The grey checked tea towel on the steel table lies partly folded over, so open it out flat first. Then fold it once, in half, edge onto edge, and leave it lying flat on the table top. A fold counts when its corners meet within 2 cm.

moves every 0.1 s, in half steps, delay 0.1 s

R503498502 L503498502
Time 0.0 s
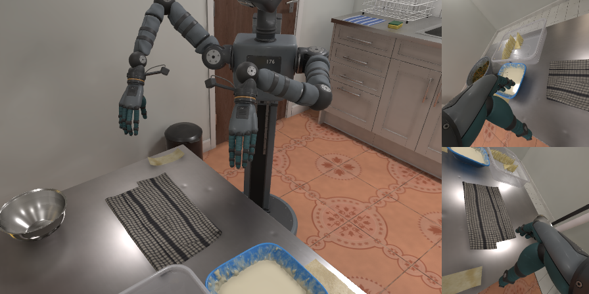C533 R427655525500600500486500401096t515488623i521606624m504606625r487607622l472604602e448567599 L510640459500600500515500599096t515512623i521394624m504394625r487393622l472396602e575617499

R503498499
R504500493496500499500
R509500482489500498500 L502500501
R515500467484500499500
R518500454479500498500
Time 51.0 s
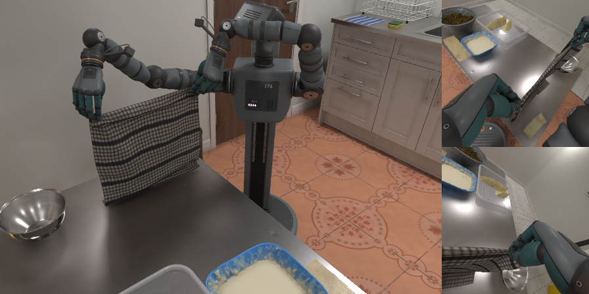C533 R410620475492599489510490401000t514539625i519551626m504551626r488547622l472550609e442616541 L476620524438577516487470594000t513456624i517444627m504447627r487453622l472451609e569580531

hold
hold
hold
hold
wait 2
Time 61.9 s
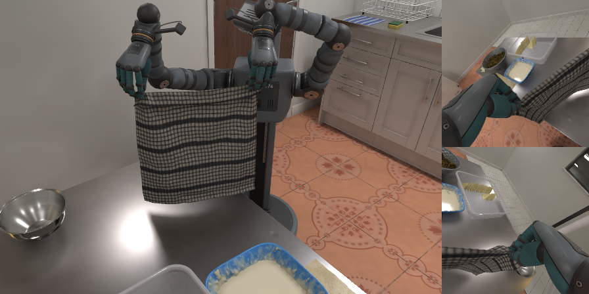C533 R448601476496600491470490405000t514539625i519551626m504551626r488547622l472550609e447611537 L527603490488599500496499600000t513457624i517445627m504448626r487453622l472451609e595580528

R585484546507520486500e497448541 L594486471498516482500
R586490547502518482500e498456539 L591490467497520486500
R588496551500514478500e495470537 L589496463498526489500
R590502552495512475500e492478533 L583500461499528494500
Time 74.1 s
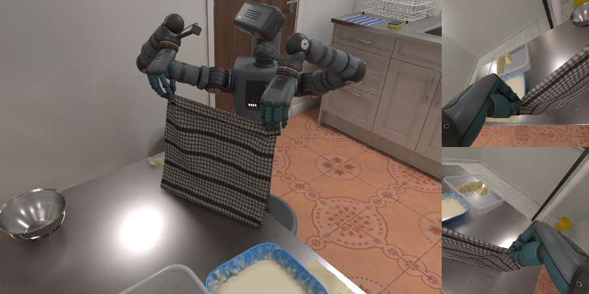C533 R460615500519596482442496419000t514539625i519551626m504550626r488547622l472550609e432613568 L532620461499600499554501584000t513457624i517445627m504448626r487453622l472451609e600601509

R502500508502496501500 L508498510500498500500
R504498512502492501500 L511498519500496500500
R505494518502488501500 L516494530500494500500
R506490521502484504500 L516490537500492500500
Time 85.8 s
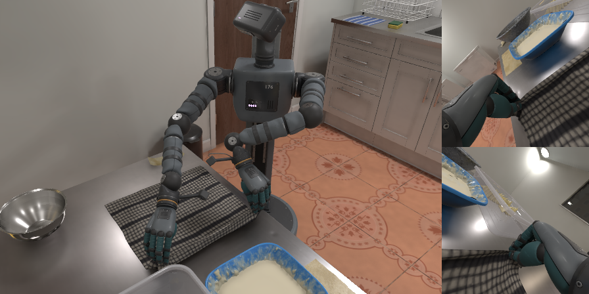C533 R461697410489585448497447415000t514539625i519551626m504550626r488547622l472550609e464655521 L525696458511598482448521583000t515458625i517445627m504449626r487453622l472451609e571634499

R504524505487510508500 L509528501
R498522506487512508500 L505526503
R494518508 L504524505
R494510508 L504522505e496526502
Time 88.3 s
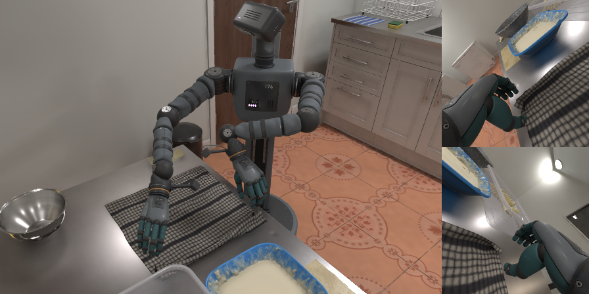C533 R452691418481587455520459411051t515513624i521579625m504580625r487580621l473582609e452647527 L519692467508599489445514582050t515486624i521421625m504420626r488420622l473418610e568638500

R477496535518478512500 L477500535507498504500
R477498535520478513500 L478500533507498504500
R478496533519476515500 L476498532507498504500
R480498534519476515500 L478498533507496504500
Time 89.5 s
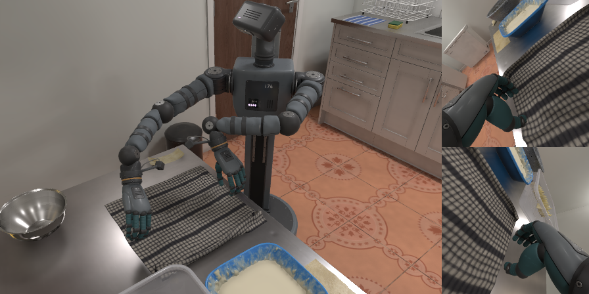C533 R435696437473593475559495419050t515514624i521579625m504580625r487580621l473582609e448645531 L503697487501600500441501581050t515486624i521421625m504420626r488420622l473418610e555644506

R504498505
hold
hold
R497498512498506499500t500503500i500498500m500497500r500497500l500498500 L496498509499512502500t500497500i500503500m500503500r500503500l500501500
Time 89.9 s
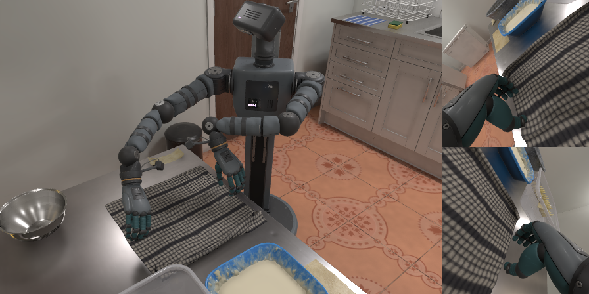C533 R435696437473593476558496419050t515514624i521579625m504580625r487580621l473582609e448645530 L504697487501600500441501581050t515486624i521421625m504420626r488420622l473418610e555644506

R490498519496514495500t500508500i500492500m500492500r500492500l500492500 L491498518496526502500t500492500i500508500m500509500r500508500l500507500
R486498524497518493500t500512500i500489500m500488500r500488500l500489500 L486498524494534501500t500488500i500512500m500512500r500512500l500510500
R486496524496520492500t500511500i500489500m500488500r500488500l500489500 L485496526496536502500t500489500i500512500m500513500r500512500l500510500
R485496526496520492500t500511500i500489500m500489500r500489500l500489500 L485496526496538502500t500490500i500511500m500506500r500511500l500510500
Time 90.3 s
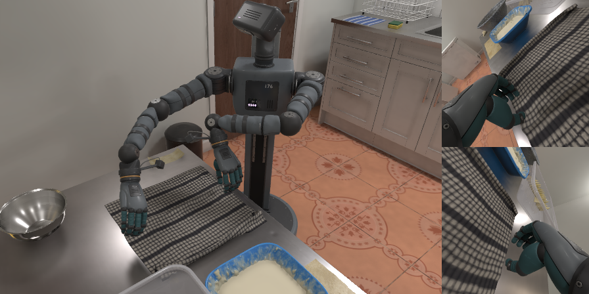C533 R432696441474594477547492412029t515525624i521569625m504568625r487569621l473571609e442645537 L500697492499600497461502592028t515475624i521432626m504432626r488432622l473428610e557643505

R485498526498520492500t500502499i500499500m500499500r500495500l500494500 L485498526496538502500t500495500i500506500m500506500r500506500l500504500
R485498523498520492500t501510497i500495499m500497499r500497500l500496500e485488523 L485498526496538502500i500503500l500505500
R485498523497520493500t500503500i500497500m500498500e483490522 L485496526496538502500t500501500i500501500m500501500l500504500e511506498
R483494525496520492500t500504499m500497499r500499500 L485496526494536501500t500495499i500504499m500502499e508514498
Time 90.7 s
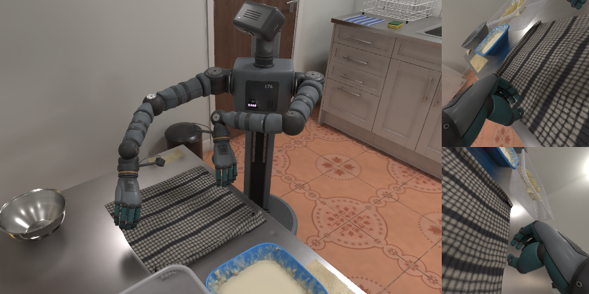C533 R428696446477595479535488407016t516533623i521564625m504564625r487563622l473565609e438644542 L497696496497600495486505599017t515470624i521438626m504438626r488438622l473434610e559642504

R483496525496520492500t501510497i500494499m500496499 L485498526496536502500t500499500i500501500m500501500e511518498
R483498525497520493500t500498500i500501500m500500501 L485498526496538502500t500497499i500502499m500502499e514520497
R485498523497520493500t500504499i500498499m500499500 L486498524496538502500t500493498i500503499m500503499e516526498
R485498523497520493500t499493503i500502501m500501501 L486498524496536502500t500500501i500498500m500499500e514528500
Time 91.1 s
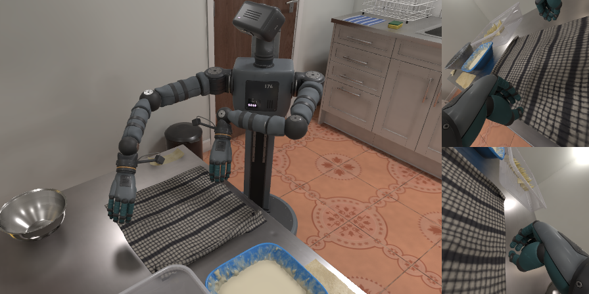C533 R424696451479596480519484403009t516537622i521560625m504561625r487562621l473564609e435642548 L493696502494600492515508599012t515468624i521441625m504439625r488438622l473436610e561646503

R483496525496520492500t500499500i500499500m500499499 L485498526496538502500m500499501e514526500
R483496525496520492500t500506498i500496499m500497499 L485498526496538502500i500497501e514522500
R482500527497520493500t500498501i500501500m500501500 L484500528496538502500t500501500e512526503
R481502528497520493500 L481500528496536502500e508518503
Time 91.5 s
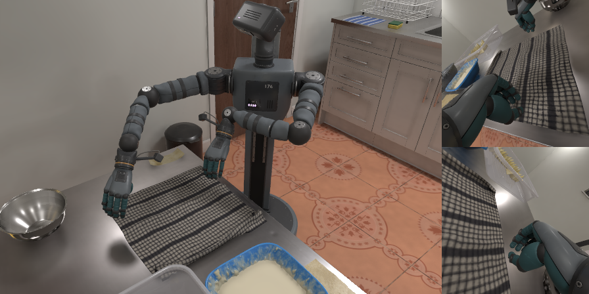C533 R419696457481596480501480402006t516538622i521558624m504559624r487562621l473564609e432641555 L488696508490599492546512588014t515468625i521438625m504439626r488438622l473436610e565653503

R479502532497520493500i500503501m500502501 L479502532496536502500e508520503
R479502532498520492500 L480504534496538502500e509524504
R479502532497520491500 L481504533495538504500
R477502531496520492500 L479502532495538504500e506510502
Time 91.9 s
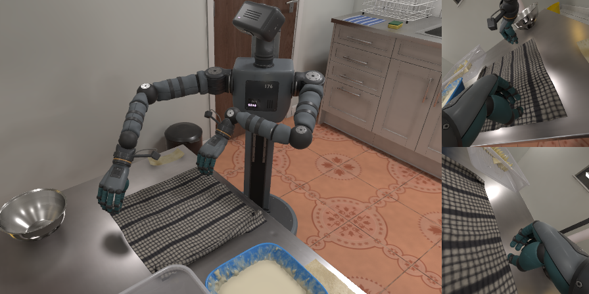C533 R414696463485597481484478404014t515533624i521561625m504561625r487562621l473564609e430641562 L483696515486599492569516571014t515468624i521439625m504439626r488438622l473436610e567657504

R477502531497520493500 L479502532496538502500e503520507
R477502531497520493500 L479502532496536502500e501516506
R479502532497520493500 L481504533496536502500
R479502532497520493500 L481504533496538502500e499502502
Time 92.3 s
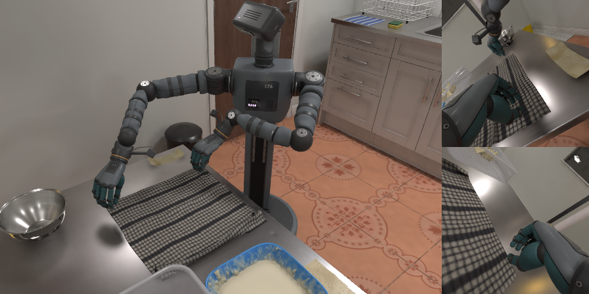C533 R409697470487597480468477408014t515533624i521561625m504561625r487562621l473564609e428641567 L478697522483598493586518548014t515468624i521439625m504439626r488438622l473436610e567659504

R477504531497518493500 L480504530496536502500e500516507
R480510527497516493500 L482512527496532502500e499520509
R486520522497514493500 L486520524496526502500e498514506
R493528514499510497500 L492528516499516502500e499524512
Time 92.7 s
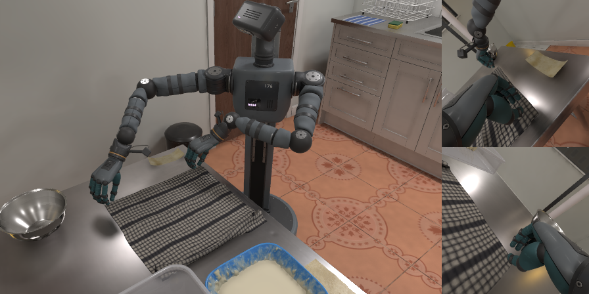C533 R404699475489597480457477413014t515533624i521561625m504561625r487562621l473564609e428640570 L474699527480598494594521527014t515468624i521439625m504439626r488438622l473436610e567662506

R497530508500504500500 L497530508500508500500e503536517
R501518506 L499520504
R500506507 L501506506
R498502513 L498502513
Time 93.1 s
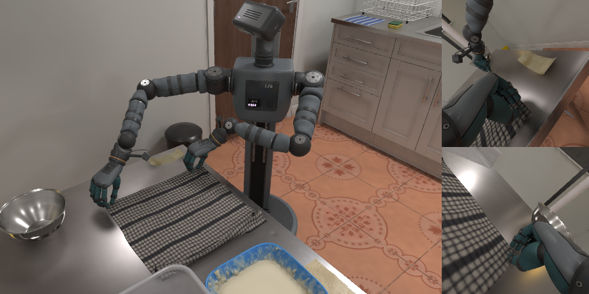C533 R403704477489597480454477414012t516534624i521561625m504561625r487562621l473564609e428641571 L473704529480598495595521521013t515467624i521439625m504439626r488438622l473436610e568667508

R495502523t499498500 L495502523
R490502534t499497500 L491502532e481520518
R488502540t499496501 L488500540e477532528
R489500543 L487500542t501502501e476528529
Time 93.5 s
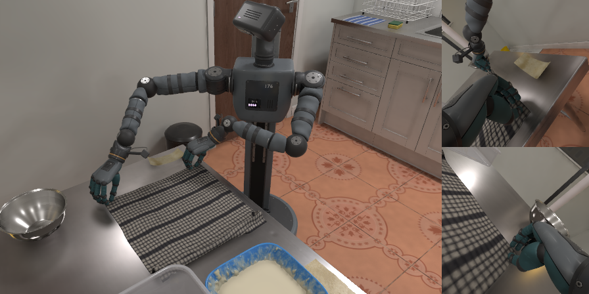C533 R401704483489597480454477414012t516534624i521561625m504561625r487562621l473564609e427640576 L471704535480598495596521521013t514466624i521439625m504439626r488438622l473436610e564671512

R489500543t499495501 L488500540e476524529
R490502537 L491502535t501502501
R493500529t499496501 L494498527t502502501
R498486518 L496486517
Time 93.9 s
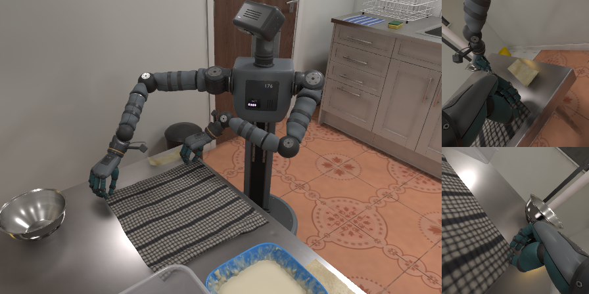C533 R398704490489597480454477414014t515533624i521561625m504561625r487562621l473564609e427638582 L468704542480598495596521521014t514467625i521439625m504439626r488438622l473436610e559674517

R502468504 L503468502
R514452483500502500500t499500500 L528454473500496500500t500500499
R529450464t500502499 L552452443501494498500e543468457
R536460452500502500500 L563462426502492497500e559464450
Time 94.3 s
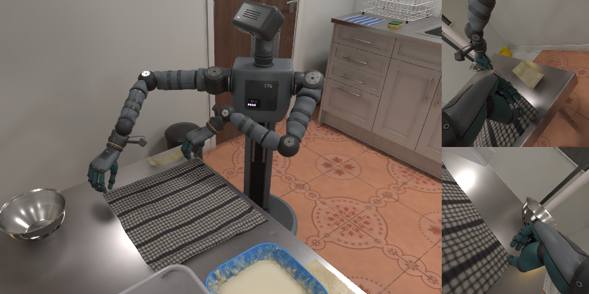C533 R401696487489597480453477415016t514531625i521561625m504561625r487562621l473564609e427637582 L473696537481598495595520524015t516468624i521439625m504439626r488438622l473436610e563670512

R536474449500504500500 L566474421503490495500t499499500e567472460
R535486451501506498500 L567484420503490495500
R535492451501506498500 L568490418502488494500
R536494449500504500500 L570494419502486494500
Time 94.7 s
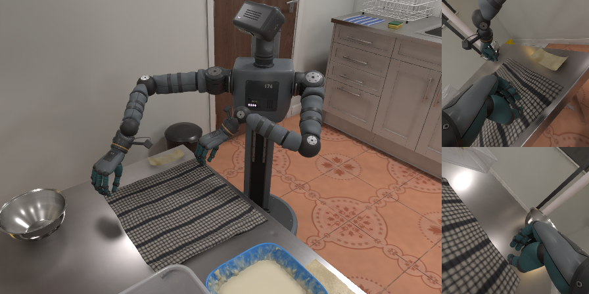C533 R408692475490598482450479416014t515532624i521561625m504561625r487562621l473564609e428639572 L488692518485599496593516532014t515468624i521439625m504439626r488438622l473436610e580665505

R536494449502504501500 L570496419502488494500
R536494449502506501500 L570496419502488494500
R537494448500506500500 L568494418502488494500
R536494449501506498500 L568494418502488494500
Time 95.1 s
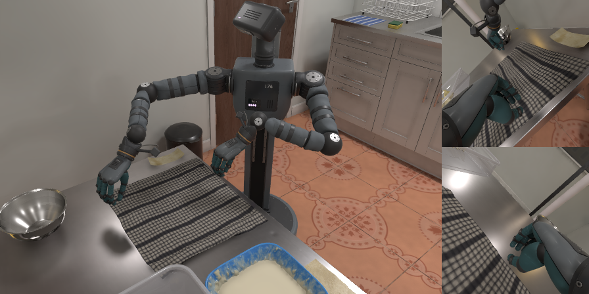C533 R416691463489598483447480418014t515532624i521561625m504561625r487562621l473564609e430642560 L504691500489599496591511541014t515467624i521439625m504439626r488438622l473436610e596662503

R536494449e522498438 L570494419503486495500
R536494449500504500500 L570494419504486493500
R536492449500506500500 L569494421503488492500
R536494449500506500500 L567494420502488494500
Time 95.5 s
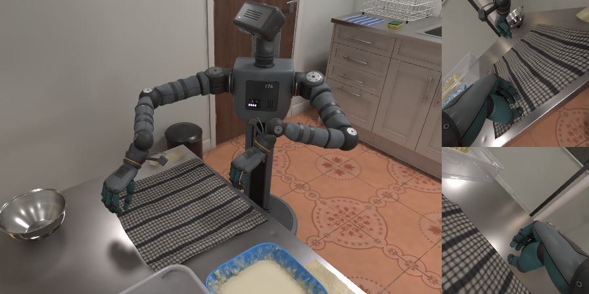C533 R422691453489598484444481419014t515532624i521561625m504561625r487562621l473564609e434641550 L517689484494600498587506549014t515467624i521439625m504439626r488438622l473436610e605658504

R535494451500506500500 L567494420502488494500
R531496456 L562496428502488494500
R530494462500504500500 L555494438501490496500
R524494470 L546496449501492496500e512484501
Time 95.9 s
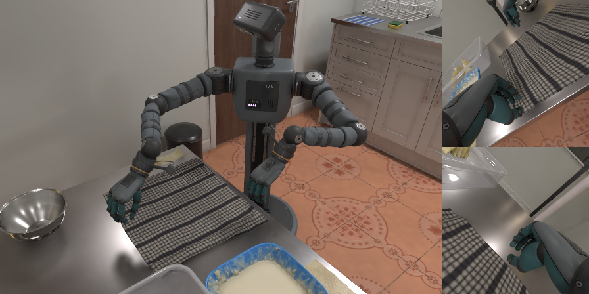C533 R430690441489598486440482422014t515532624i521561625m504561625r487562621l473564609e443642536 L533688465498600500582501557014t515467624i521439625m504439626r488438622l473436610e613654506

R518496476500502500500 L536496459499494497500
R512498486 L522498478
L508500496500498500500
hold
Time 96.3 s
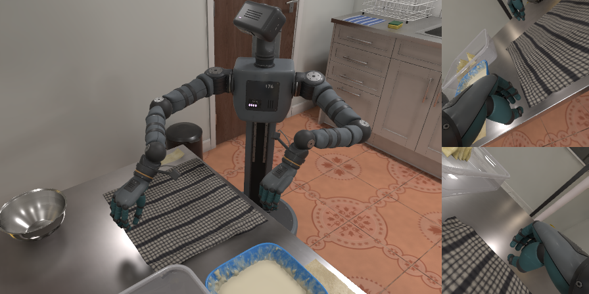C533 R433689437489598486439482422014t515532624i521561625m504561625r487562621l473564609e446642532 L538688459499600500580500560014t515467624i521439625m504439626r488438622l473436610e615652506

hold
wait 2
L501500503
L499500504
hold
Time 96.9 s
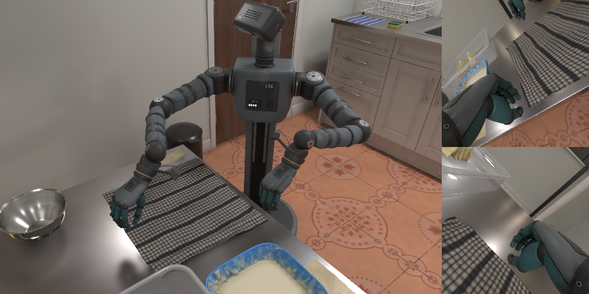C533 R433689437489598486439482422014t515532624i521561625m504561625r487562621l473564609e446642532 L537688459500600500580500560014t515467624i521439625m504439626r488438622l473436610e615652506

hold
hold
R501498506502494501500t500494500i500507500m500507500r500506500l500506500 L494500508500492500500t500506500i500495500m500495500r500495500l500494500
R500498507502486501500t500488500i500512500m500512500r500510500l500510500 L486500517500482500500t500511500i500489500m500489500r500490500l501491500
R499500509503478502500t500484500i500517500m500515500r500514500l500513500 L479502524499472502500t500516500i500485500m500486500r500487500l500488500
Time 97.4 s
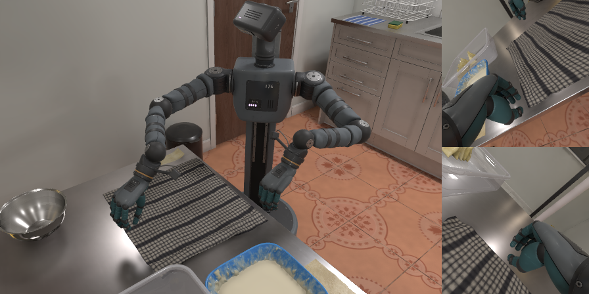C533 R433689438489598486442482420021t515529624i521565625m504565625r487565622l473567609e445642533 L536688461500600500577500563019t515470624i521436625m504436626r488435622l473433610e614653506

R499502512503472502500m500512500r500512500l500512500 L476504530499466502500t500513500i500487500m500487500r500489500l500487500
R501500513502470504500r500508500 L475504531501464503500r500492500
R499500512504470505500 L473502530501464503500l500495499
R501502510505472503500 L473502530501464503500
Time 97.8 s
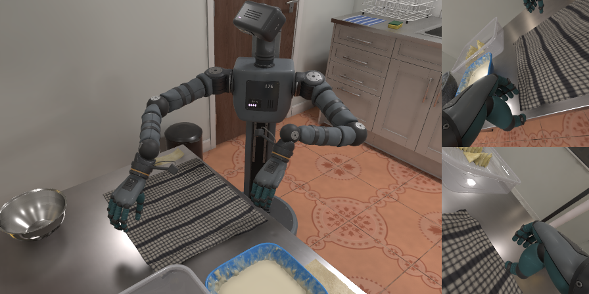C533 R432690440490599486461483410049t514515624i521579625m504579625r487579622l473581610e442642537 L531689467498600500559501581048t515485624i521421626m504421626r488422622l473419610e609655504

R499502512503472502500 L473502530499466502500t500501500
R501500513503472502500 L475502531499466502500
R501500513505470503500 L475502531501464503500
R499500512504470505500 L476504530501464503500e446504491
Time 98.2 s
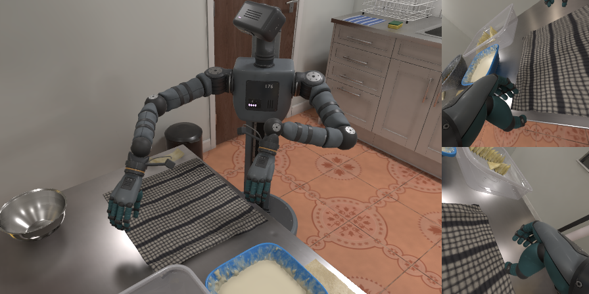C533 R432690442491599487482486403050t514515624i521579625m504579625r487580622l473581610e440643539 L524690473497600498535502594050t515486624i521421626m504421626r488421622l473418609e599657502

R501500510502472504500 L476504530501464503500
R501500510503472502500 L474502528499464502500
R501502513505470503500 L475502531499464502500e437498497
R501502513504470505500 L475502531501466503500e440486496
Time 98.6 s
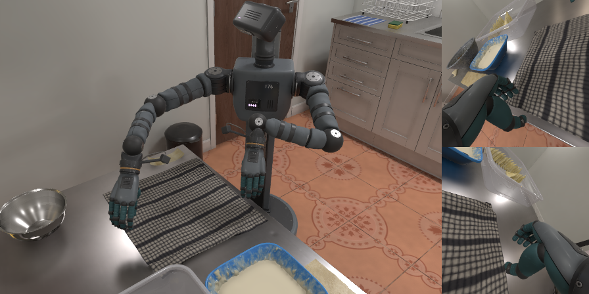C533 R431691444491599488504488401050t514515624i521579625m504579625r487580622l473581610e440644540 L518691479496600497508503600050t515486624i521421626m504421626r488421622l473418609e586658501

R502500511504470505500 L474502528501466503500e439482498
R502500511504470505500 L475504531502464501500e437484501
R499500512504472505500 L475502531501464503500e437482504
R499500512505472503500 L473502530499466502500e441460502
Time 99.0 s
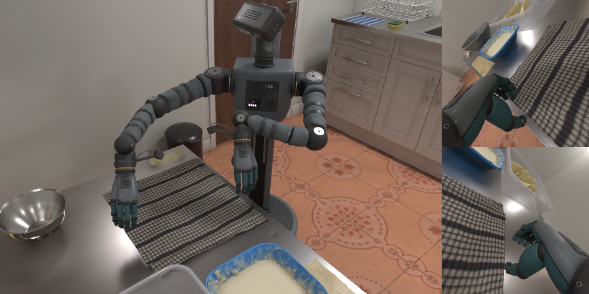C533 R431692446490599489527492404050t514515624i521579625m504579625r487580622l473581610e441644538 L512691486496600497480502598050t515486624i521421626m504421626r488421622l473418609e573654501

R501500513505470503500 L473502530499466502500e440446504
R501500513504470505500 L476502530501464503500e441450509
R501500513502472504500 L475504531501464503500e441462516
R503506514503476502500 L474508533501470503500e440474522
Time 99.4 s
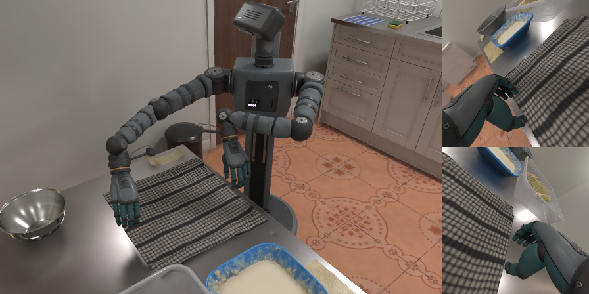C533 R430692448490599490547496412050t514515624i521579625m504579625r487580622l473581610e446643533 L506692492495600495455502589050t515486624i521421626m504421626r488421622l473418609e560644503

R503514514503480502500 L474512533501476503500e449488524
R504518512501488503500 L474518528499486502500e456502523
R504518512 L479520524500496500500
R501510513 L489512517
